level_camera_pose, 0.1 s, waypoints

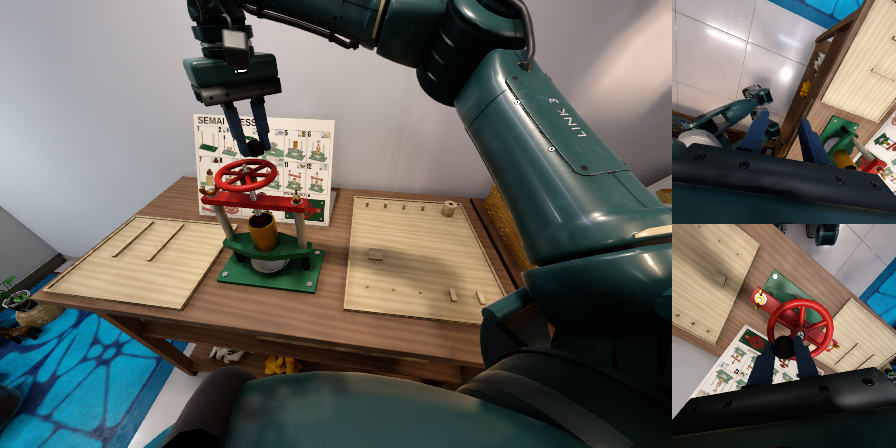R -137 154 368, 2 100 0, -77 2 -64, 27. L -368 165 78, 0 100 0, 1 0 100, 42. Base. Head -24 42. Camera 466, 0 67 74, 100 0 0
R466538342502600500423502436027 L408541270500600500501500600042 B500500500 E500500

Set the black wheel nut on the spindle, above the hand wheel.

R458539341501600500432501427001 E503500
